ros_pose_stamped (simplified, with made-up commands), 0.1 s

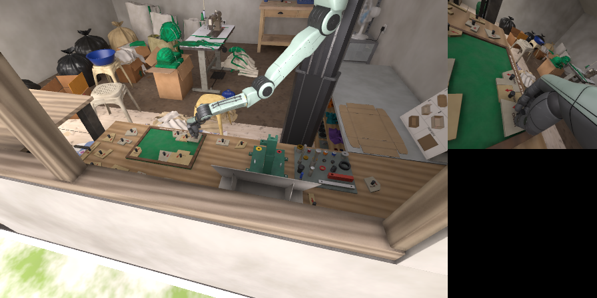R 588 -462 48, 0 0 -100, -32 -95 0, 6, tips 19 43 148, 31 67 150, 8 68 150, -13 51 70. Base. Camera 1260 282 886, -56 -43 -70, -59 81 -2
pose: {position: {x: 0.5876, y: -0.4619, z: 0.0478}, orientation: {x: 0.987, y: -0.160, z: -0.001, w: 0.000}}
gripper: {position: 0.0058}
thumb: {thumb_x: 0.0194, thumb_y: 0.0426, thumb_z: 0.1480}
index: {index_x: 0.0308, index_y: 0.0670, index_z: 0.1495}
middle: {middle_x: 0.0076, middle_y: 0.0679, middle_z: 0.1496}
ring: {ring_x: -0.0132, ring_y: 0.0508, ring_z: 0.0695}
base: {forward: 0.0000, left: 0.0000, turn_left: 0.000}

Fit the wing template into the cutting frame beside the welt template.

pose: {position: {x: 0.5880, y: -0.4621, z: 0.0467}, orientation: {x: 0.987, y: -0.160, z: 0.000, w: 0.001}}
gripper: {position: 0.0000}
thumb: {thumb_x: 0.0191, thumb_y: 0.0474, thumb_z: 0.1473}
index: {index_x: 0.0298, index_y: 0.0645, index_z: 0.1490}
middle: {middle_x: 0.0075, middle_y: 0.0654, middle_z: 0.1484}
ring: {ring_x: -0.0132, ring_y: 0.0509, ring_z: 0.0703}
